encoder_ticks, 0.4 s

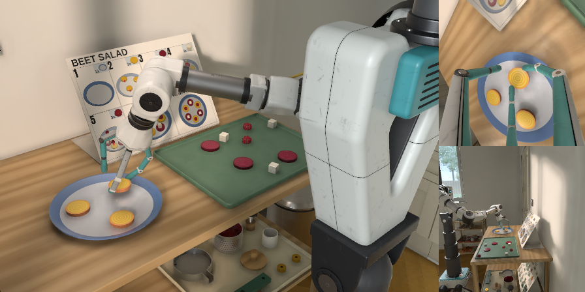R joints 50 18 -57 83 -144 77 31, 645 47 41, 42 15 -89, -84 -30 -45, 56, tips 0 -34 199, 30 17 200, -31 17 200. Torso joints 472. Base. Camera -251 497 686, 65 -58 -49, -65 -76 2
2619,2249,1402,2990,407,2924,2395,56,0,-34,199,30,17,200,-31,17,200,472,0,0,2048

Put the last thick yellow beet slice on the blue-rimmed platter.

2610,2247,1397,2979,400,2906,2394,62,0,-43,199,29,21,199,-29,21,199,472,0,0,2048
